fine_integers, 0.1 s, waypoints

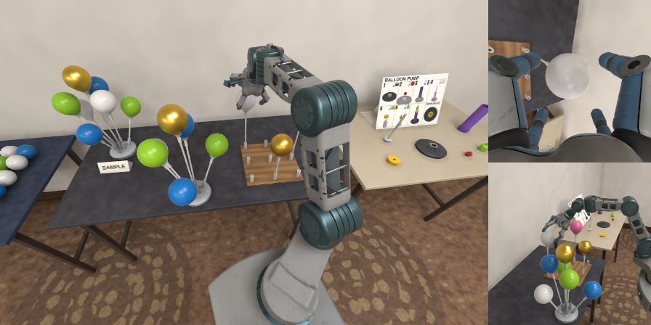R 737 -145 1126, 64 -9 -76, 49 -72 49, 121, tips 0 -70 158, 70 0 158, 0 70 158, -69 0 158. Base. Camera 14 136 1564, 62 -23 -75, -34 -94 0
73709,-14532,112599,24970,9514,8535,12058,0,-6984,15804,6990,0,15762,0,6974,15766,-6919,0,15762,0,0,0

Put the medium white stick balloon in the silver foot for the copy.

76228,-14923,109099,24938,9665,8554,11905,0,-6782,15806,6689,0,15765,0,6727,15763,-6686,0,15761,1,3,-10
